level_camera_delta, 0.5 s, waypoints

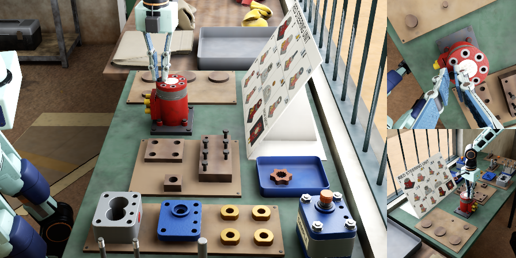R -100 559 1165, -1 100 0, 98 1 -19, 12. Base. Camera 1527, -1 53 85, 100 2 0

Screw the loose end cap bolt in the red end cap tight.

R505500497500588499495 B500500500
